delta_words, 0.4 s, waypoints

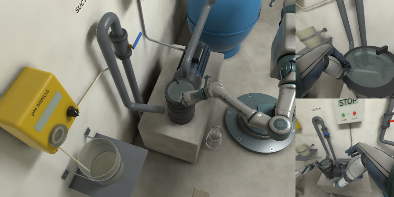R 452 863 1048, -41 68 -60, -85 -6 52, 93, tips 15 -10 122, 21 103 119, 4 105 123, -13 105 119, -28 101 98. L 63 1244 738, -27 91 32, 95 20 23, 6, tips 14 -34 122, 21 -56 121, 4 -54 124, -13 -54 120, -27 -53 107. Camera 1975, -10 85 52, 99 12 0

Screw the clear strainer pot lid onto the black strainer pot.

R right 1 L left 2 down 19 near 2 tipaway 1 close 6t501467482i499512496m501522486r500500500l500500500
